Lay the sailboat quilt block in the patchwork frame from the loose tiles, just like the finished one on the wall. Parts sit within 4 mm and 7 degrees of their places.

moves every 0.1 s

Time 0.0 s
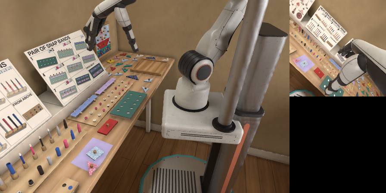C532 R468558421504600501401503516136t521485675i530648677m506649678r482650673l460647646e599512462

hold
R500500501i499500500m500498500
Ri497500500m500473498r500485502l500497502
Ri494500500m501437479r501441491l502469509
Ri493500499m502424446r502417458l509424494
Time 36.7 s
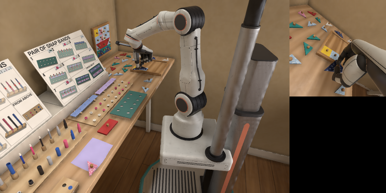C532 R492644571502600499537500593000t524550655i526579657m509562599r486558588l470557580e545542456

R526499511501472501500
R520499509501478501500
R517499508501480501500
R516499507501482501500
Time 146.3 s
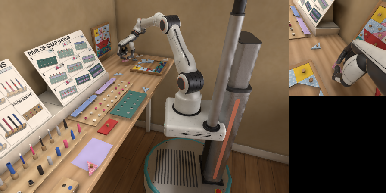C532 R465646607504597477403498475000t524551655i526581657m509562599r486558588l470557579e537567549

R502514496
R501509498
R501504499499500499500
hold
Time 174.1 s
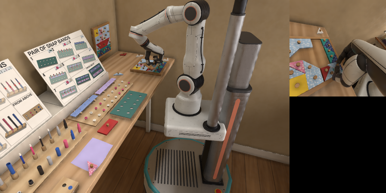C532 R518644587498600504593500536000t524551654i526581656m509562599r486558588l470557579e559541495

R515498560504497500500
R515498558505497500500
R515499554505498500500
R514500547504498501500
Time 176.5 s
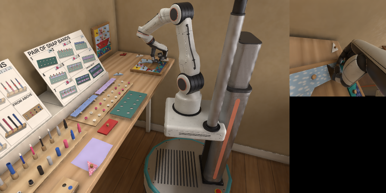C532 R529655623502600499591498541000t524550654i526580656m509562598r486558587l470557579e546547518

hold
hold
R500499499
hold
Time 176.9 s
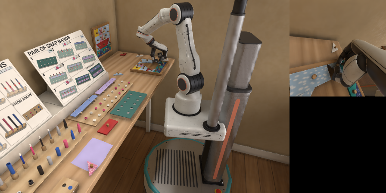C532 R529655623502600499591498541000t524550654i526580656m509562598r486558587l470557579e546547518

hold
R501500500
Rt500501500
Rt500501500i500499500
Rt500499500i500501500
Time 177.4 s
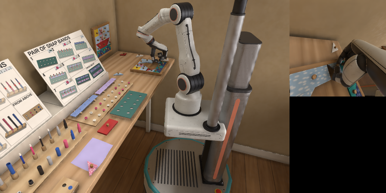C532 R529655623502600499591498541000t524550655i526580656m509562598r486558587l470557579e546547518

Rt500498500i500502500
Rt500498500i499503500
Rt500498500
Ri500502500
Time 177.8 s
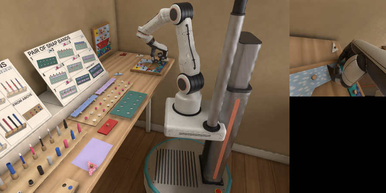C532 R529655623502600499591498541004t524547655i526583656m509562598r486558587l470557579e546547518

Ri500501500
R500497499t501501500i500502500m500500503r500500503l500499502
R501492500r500499504l500500502
R503486502m500500503r500499504l500500502
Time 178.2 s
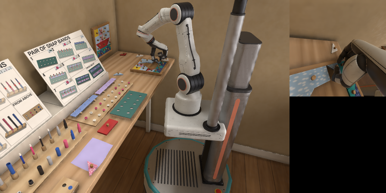C532 R529653623502600499591498541004t524548655i526585656m509562601r486557590l469557581e547547518

R508481506500501500500m500500503r500500503l501500502
R514481511500502500500m500500503r500500503
R523487518500503500500m500500503l501500502
R530495523500503500500m500500503l500499502
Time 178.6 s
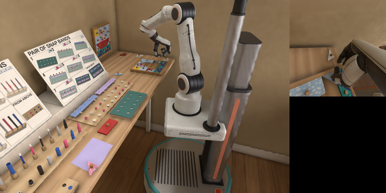C532 R537646629502600499593499538004t524548655i526585656m509562604r486557594l470556584e548547518

R532501524500503500500
R527503520500503500500
R518506514501503499500l501500500
R510506508
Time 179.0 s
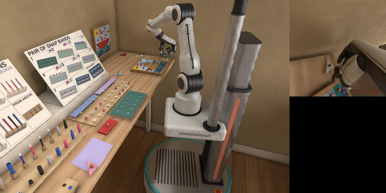C532 R547649637501600498594499534004t524548655i526585656m509562606r486557594l470555585e550549525

R504504503
hold
hold
R499499499500500500500
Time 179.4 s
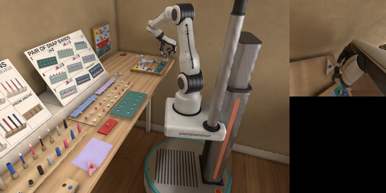C532 R548649638502600499594499534004t524548655i526585656m509562606r486557594l470556585e550549525

hold
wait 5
R499506502
R498514506
R498518507
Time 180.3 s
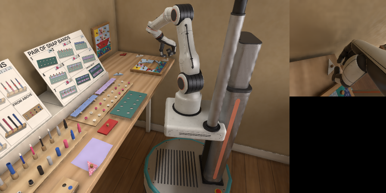C532 R547652639502600499594499534004t524548655i526585656m509562606r486557594l470556585e549550528

R498516506
R499512503
R500508500
hold
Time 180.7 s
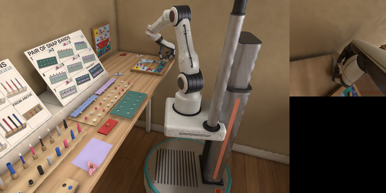C532 R547658641502600499594499534004t524548655i526585656m509562606r486557594l470556585e547552531

R500501499
hold
Rt500499501
Rt500502501i500498501
Rt500504500i500496500
Ri500495500
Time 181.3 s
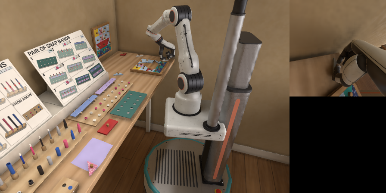C532 R547658641502600499594499534000t524551655i526583656m509562606r486557594l470556585e548552531

Rt500499500i500495500
Ri500499500
Rt500501499m500500498r500500498l500500499
Rm500500496r500500496l500500497
R500499498t500502500i500499500m500500496r500500496l501500496
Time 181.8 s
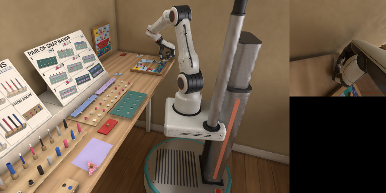C532 R547658641502600499594499534000t524550654i526581656m509562603r486557591l470556582e548552531

R500494498m500500496r500501496l501501497
R500488499
R498479499
R494474496500501500500
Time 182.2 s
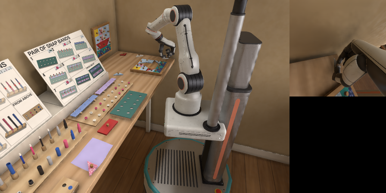C532 R546652641502600499594499534000t524550655i526581657m509562600r486558588l470557580e548551530

R485474491499503500500t500502499i500498499m500500499r500500499l500500499
R476480486497504500500
R465487480496506500500
R456495476495507501500
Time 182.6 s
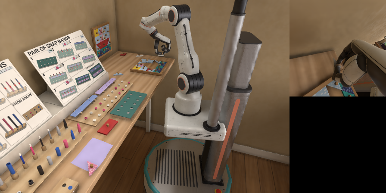C532 R535645634501600496596500526000t524551654i526581657m509562599r486558588l470557579e545551528

R452500475495508501500
R451501474494508501500
R451501472494508501500
R451501472494508502500
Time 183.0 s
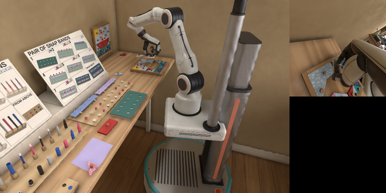C532 R514645622500599489599502514000t524551654i526581657m509562599r486558588l470557579e537554530

R457501475495507502500
R465501480496506502500
R476506486497504502500
R486511492497503501500
